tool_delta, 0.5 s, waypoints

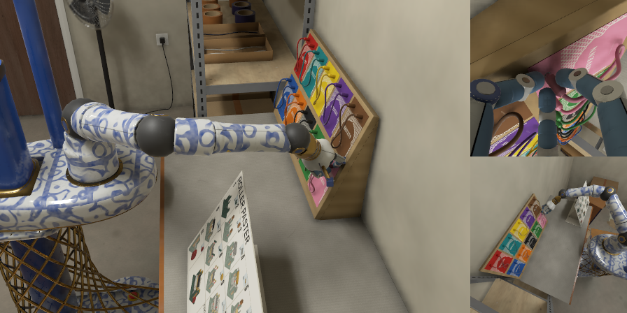R 265 784 1083, 50 69 52, -86 31 41, 12, tips 0 -13 146, 14 8 149, -11 4 148. Base. Camera 963, 0 57 82, 100 1 0

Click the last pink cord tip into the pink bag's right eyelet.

R500500501500500500514t500488501i503502498m494505499 B500500500
